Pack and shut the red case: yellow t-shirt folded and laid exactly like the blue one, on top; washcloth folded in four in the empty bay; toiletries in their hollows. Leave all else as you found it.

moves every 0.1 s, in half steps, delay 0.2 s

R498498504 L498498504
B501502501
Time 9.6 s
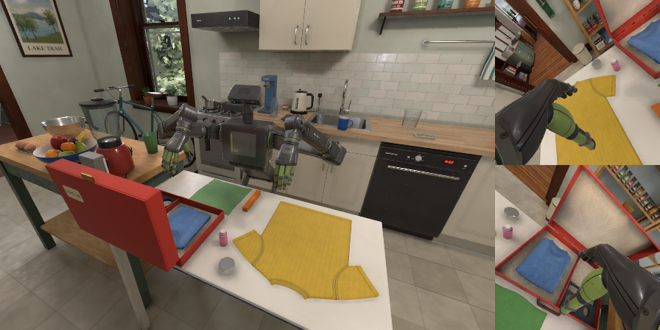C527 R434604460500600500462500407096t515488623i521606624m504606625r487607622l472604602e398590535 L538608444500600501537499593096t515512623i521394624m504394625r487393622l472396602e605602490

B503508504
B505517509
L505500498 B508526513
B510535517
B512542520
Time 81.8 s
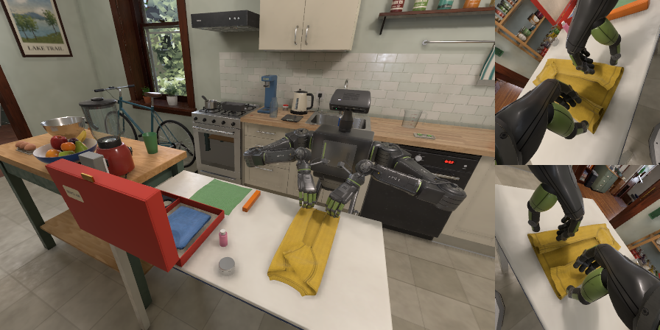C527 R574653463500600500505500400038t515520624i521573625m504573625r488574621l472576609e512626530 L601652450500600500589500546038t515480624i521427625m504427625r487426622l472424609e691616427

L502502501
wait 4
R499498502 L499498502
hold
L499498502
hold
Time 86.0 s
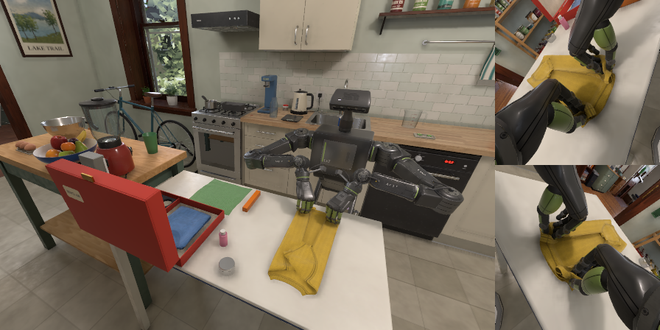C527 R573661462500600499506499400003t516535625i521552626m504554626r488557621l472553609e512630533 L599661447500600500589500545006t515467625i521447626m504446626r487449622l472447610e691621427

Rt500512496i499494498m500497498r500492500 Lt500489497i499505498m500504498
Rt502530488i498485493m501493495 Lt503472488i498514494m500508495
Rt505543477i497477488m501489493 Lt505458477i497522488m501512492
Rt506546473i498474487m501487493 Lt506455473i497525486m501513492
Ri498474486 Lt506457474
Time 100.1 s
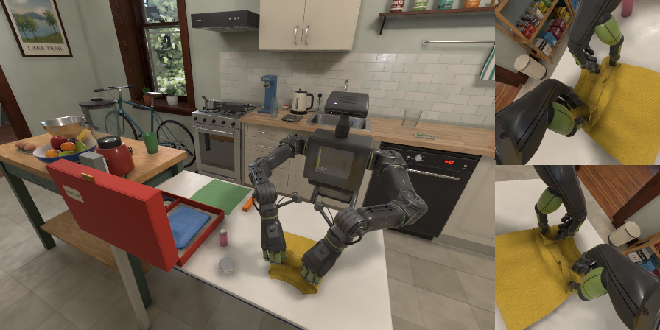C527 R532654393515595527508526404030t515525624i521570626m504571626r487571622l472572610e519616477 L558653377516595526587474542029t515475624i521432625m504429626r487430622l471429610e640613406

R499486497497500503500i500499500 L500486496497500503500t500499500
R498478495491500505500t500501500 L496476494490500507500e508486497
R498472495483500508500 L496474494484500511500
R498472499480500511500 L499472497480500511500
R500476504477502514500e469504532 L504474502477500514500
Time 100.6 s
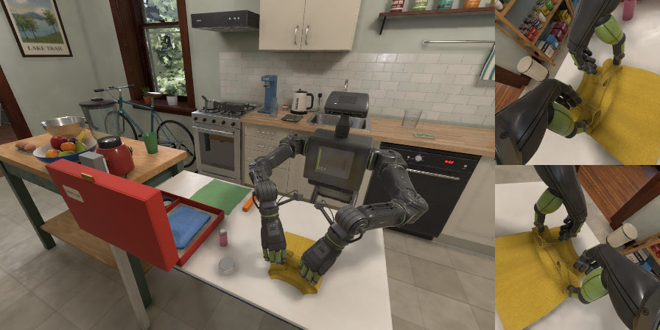C527 R531651391513596524508523403036t515521624i521573625m504572626r487572622l472574609e519615477 L558650376513596523587477543036t515479625i521428625m504428625r487427622l472425609e640611406

R503476508474502515500 L503474508473500517500
R508476517473500517500 L508476517473500517500
R512480523473500517500 L512478523473500517500
R515486526474500515500 L514484523474500515500
R515490526477500512500 L513488525477500514500
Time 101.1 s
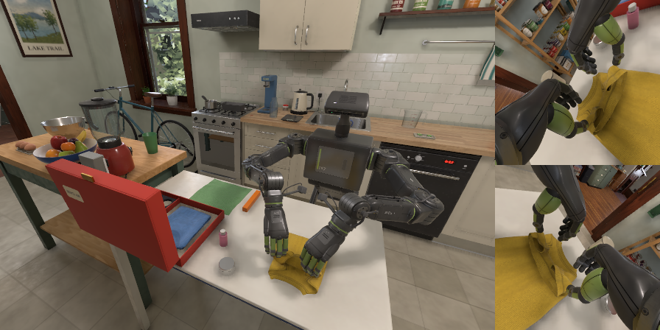C527 R531644391500600501505501400036t515521624i521572625m504572626r487572622l472574609e511616486 L558644376501600501589499546036t515479625i521428625m504428625r487427622l472425609e651611403

R510494517486500507500 L510492517
L504498506497500503500
R500498500
hold
L501496503
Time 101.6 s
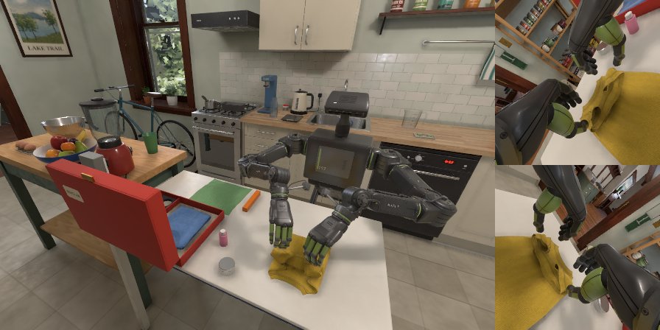C527 R533642395491598485506485401036t515521624i521572625m504572626r487572622l472574609e505620493 L560641380491598485588515545036t515479625i521428625m504428625r487427622l472425609e660613402

hold
L503494503
R501496503
L501496503
hold
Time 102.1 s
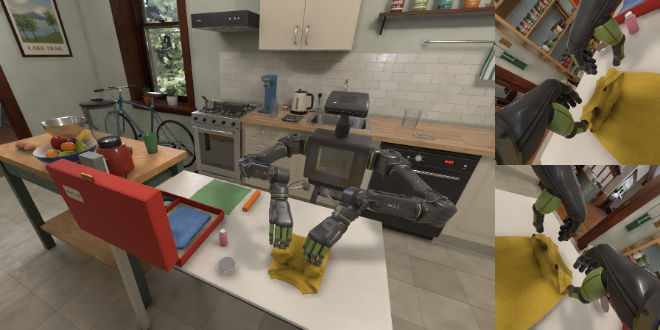C527 R533642395491599485506486401036t515521624i521572625m504572626r487572622l472574609e505619493 L560641380491598485588515545036t515479625i521428625m504428625r487427622l472425609e660613402

hold
R509508510497500501500 L505508513497498501500
R515520520497502503500 L510518522497496503500
R518524523495504502500 L513524525497496503500e515512500
R517522521496506500500 L511522525497496503500e515510500
R513524515 L509524519e513514501
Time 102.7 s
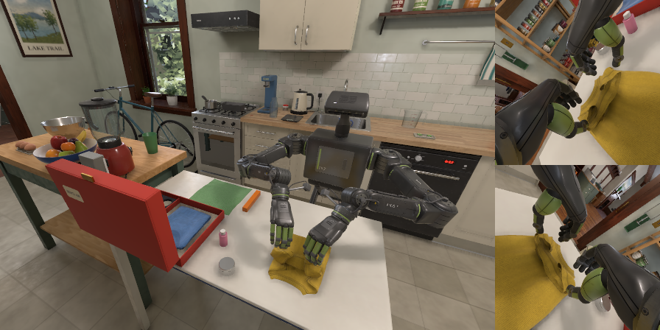C527 R535644397490598484505484401036t515521624i521572625m504572626r487572622l472574609e505621494 L561643382491598484587516546036t515479625i521428625m504428625r487427622l472425609e662614402

R509526510 L506524511e508514501
R505524509 L505524509
R503524508 L505524509
R501518503e498502504 L500520504
R499514497 L497514497
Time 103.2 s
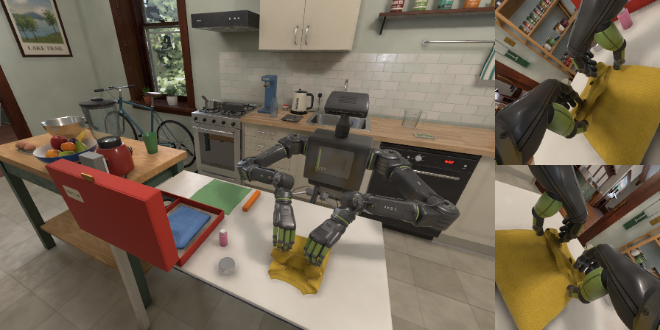C527 R538651400490598482503482402036t515521624i521572625m504572626r487572622l472574609e504626497 L563650386490598482586518547036t515479625i521428625m504428625r487427622l472425609e665617403

R495506491 L495506491
R494500489 L494500489
R492496488 L492498488
R492496488 L492498488
R492498488 L494498489
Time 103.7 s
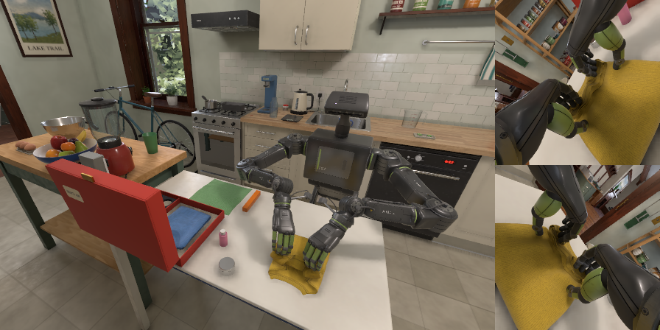C527 R537655399490598482503482402036t515521624i521572625m504572626r487572622l472574609e504626497 L562654385490598482586518547036t515479625i521428625m504428625r487427622l472425609e664619403

R494498489 L493498486
R493498486 L492498488
R493498486 L492498488
R492498488 L492498488
R492498488 L493498486
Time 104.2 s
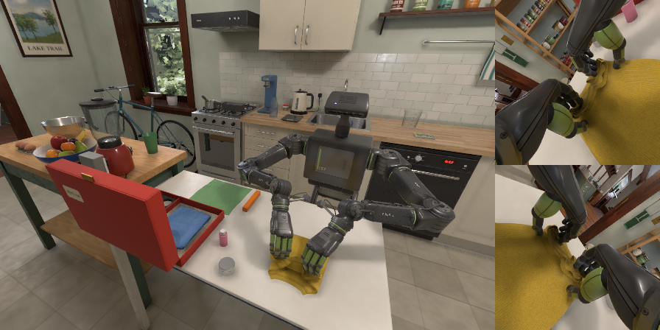C527 R534655395490598482503482402036t515521624i521572625m504572626r487572622l472574609e505626495 L560654381490598482586518547036t515479625i521428625m504428625r487427622l472425609e662619403

R492498488 L494496489
R494498489 L494496489
R494496489 L492498488
R493496486 L492498488
R493498486 L492498488
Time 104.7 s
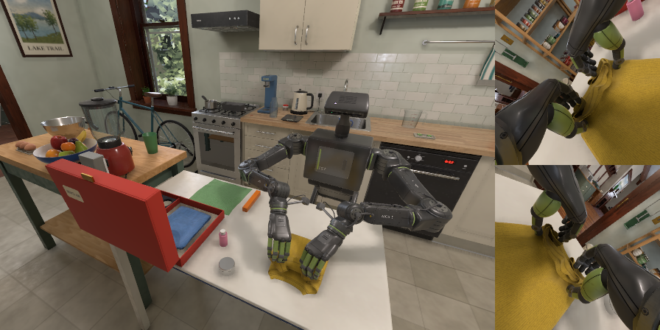C527 R532655391490598482503483402036t515521624i521572625m504572626r487572622l472574609e507626493 L558654377490598482586518547036t515479625i521428625m504428625r487427622l472425609e659619403

R492498488 L494498489
L496498494
hold
hold
hold
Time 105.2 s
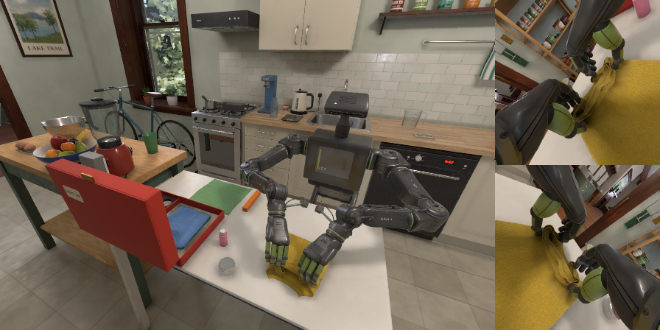C527 R530655388490598482503483402036t515521624i521572625m504572626r487572622l472574609e508625491 L556654374490598482586518547036t515479625i521428625m504428625r487427622l472425609e657619403

hold
hold
R500500500 L500500500
hold
L500500500
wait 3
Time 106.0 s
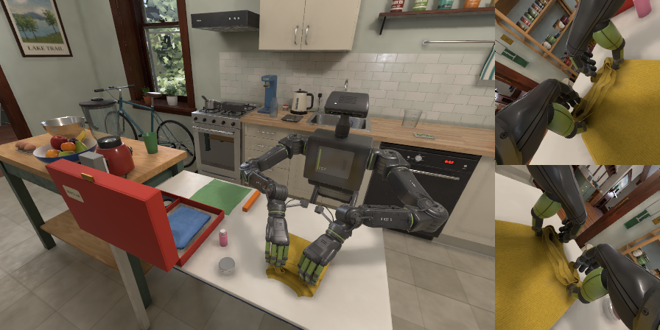C527 R530655388490598482503482402036t515521624i521572625m504572626r487572622l472574609e508625491 L555654373490598482586518547036t515479625i521428625m504428625r487427622l472425609e657619403

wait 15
R502490505 L503490503
R504482506 L504482506
R504476506 L505476509
R503478508 L505478509
R503478508 L504478506
R505480509 L502478505e501484498
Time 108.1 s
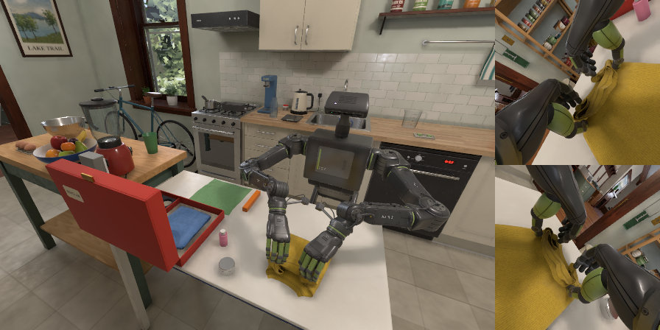C527 R531652389490598482503482402036t515521624i521572625m504572626r487572622l472574609e508624491 L556651374490598482586518547036t515479625i521428625m504428625r487427622l472425609e657618403

R506478507 L503476508
R504476506 L503476508
R504474506 L504476506
R503474508 L504474506
R503474508 L504474506
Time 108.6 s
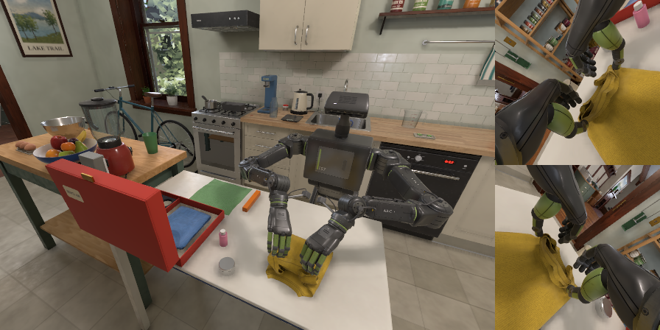C527 R532646390490598482503482402036t515521624i521572625m504572626r487572622l472574609e507622491 L557646376490598482586518547036t515479625i521428625m504428625r487427622l472425609e658614403

R504476506 L507476503
R511486509496510500500 L528482490500502500500
R518496514490520498500 L551486479501504498500
R521502516490526498500e497508507 L562490473501504498500
R521502516489526500500 L564490473503504499500
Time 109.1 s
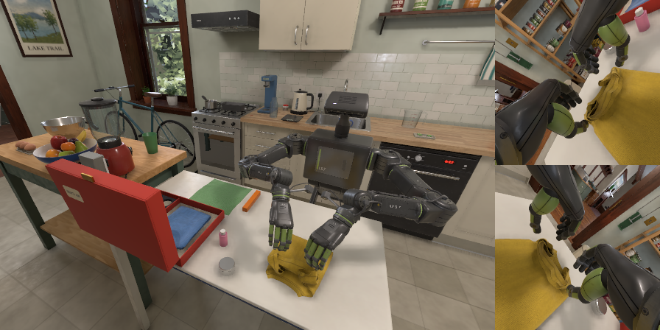C527 R533641392489597480498480402036t515521624i521572625m504572626r487572622l472574609e507620491 L561640375490598482587518546036t515479625i521428625m504428625r487427622l472425609e660612402

R521502516489526500500 L562492473503504499500
R521504516488526497500 L562492473502504496500
R520502515488526497500 L562492473502504496500
R518500514490524498500 L557490475501504498500
R513500510494514499500 L535494485e523494503
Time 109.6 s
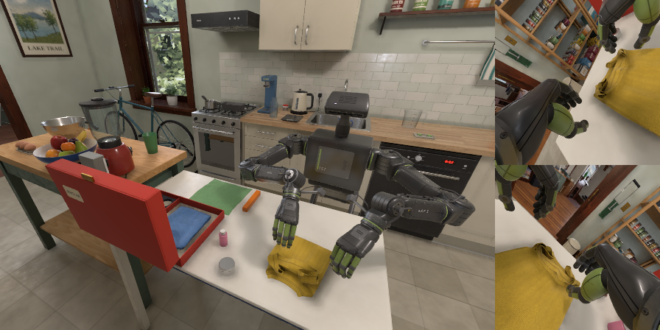C527 R539642395485595473474470408036t515521624i521572625m504572626r487572622l472574609e507623491 L578638367491598484589515543036t515479625i521428625m504428625r487427622l472425609e674612403

L512496497e506492501
hold
hold
L499498502
hold
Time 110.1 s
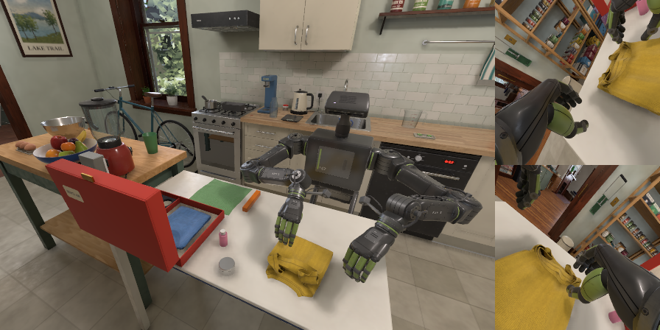C527 R541643397483594470466466412036t515521624i521572625m504572626r487572622l472574609e509625490 L584638365491598485590515542036t515479625i521428625m504428625r487427622l472425609e681611404

R505500502500502500500t500505500i500496500m500494500r500494500l501495500
R515504500499508497500
R522508499499512497500t500505500i500496500m500494500r500494500l500495500
R525508498499512497500t500504500i500496500m500494500r500494500l500495500
R527508499499512497500t500504500i500496500m500494500r500494500l500495500
R525508498498512499500t500504500i500496500m500494500r500494500l500495500
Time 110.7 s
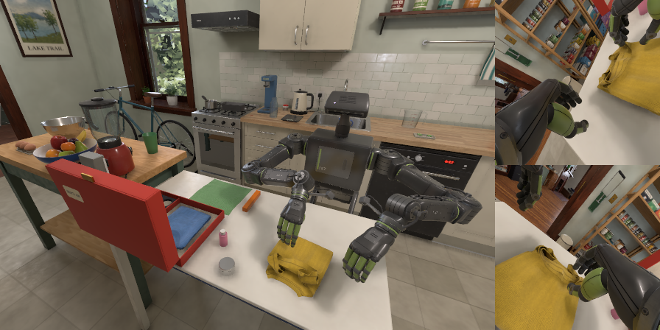C527 R543644396482594471461466414026t515526624i521569625m504567626r487567622l473570609e511626487 L584638365491598485590515542036t515479625i521428625m504428625r487427622l472425609e681611404

R525510498498512499500t500504500i500496500m500494500r500494500l500495500
R525510498499512497500t500504500i500496500l500495500
R525508498499512497500t500504500i500495500l500496500
R524506500499512497500t500505500i500495500
R518510499498510499500i500495500
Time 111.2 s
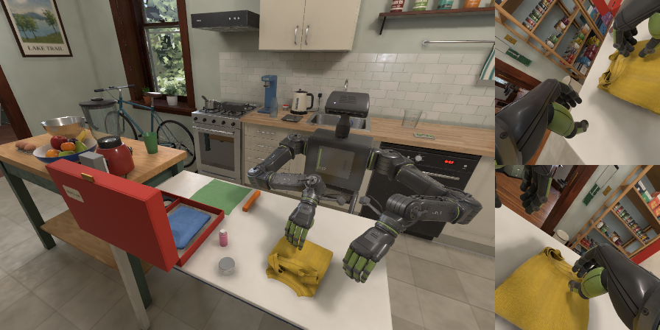C527 R550647395481594472451466420013t515532624i521562625m504558626r487557622l472562609e518628481 L584638364491598485590515542036t515479625i521428625m504428625r487427622l472425609e681611404

R508518501t500507498i500497499m500498499
R501522503t500501500i500499500m500499500
R498522504e498506504
R499522502m500501500
R499522502
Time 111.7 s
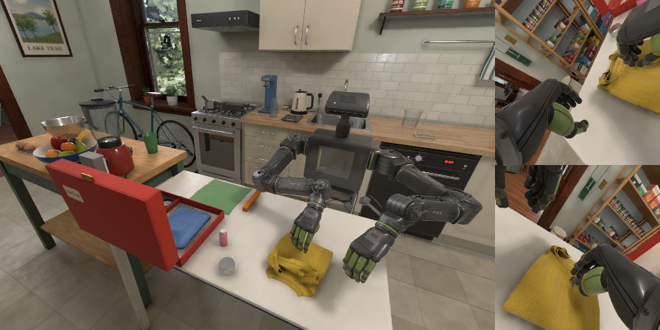C527 R554650395480594472445466424002t515539624i521556625m504556625r487557622l472559609e522631479 L584638364491598485590515542036t515479625i521428625m504428625r487427622l472425609e680611404

R499518502
R499512502
R499508502
R498508504
R498508504
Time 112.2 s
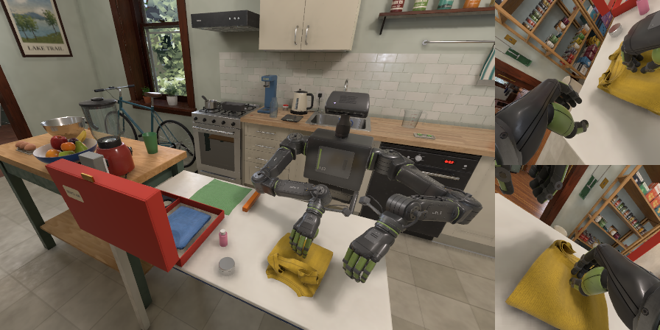C527 R554656395480594472446466423004t515537624i521557625m504556625r487557622l472559609e522633480 L584638364491598485590515542036t515479625i521428625m504428625r487427622l472425609e680611404

R499506502
R499506502
R501508503
R501506503
R499502502
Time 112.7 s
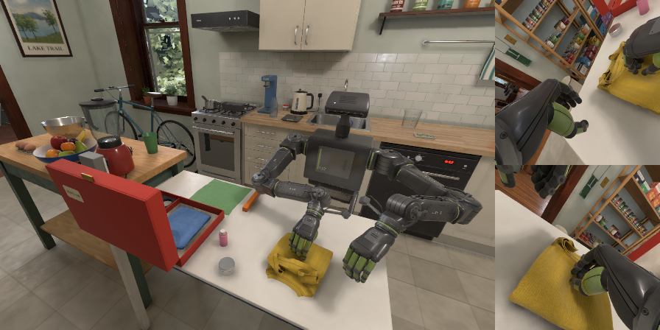C527 R554659395480594472446466423004t515537624i521557625m504557625r487557622l472559609e522634480 L584638364491598485590515542036t515479625i521428625m504428625r487427622l472425609e681611404

Rt499500500
hold
hold
Rt500499500
hold
hold
Rt500498501
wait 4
Rt499498500
hold
Rt499497500
hold
Rt500497501
hold
Rt500501500i500498500m500499500r500495500l500494500
Rt500506498i500496499m500498499r500494500
Rt501508497i500495498m500497499
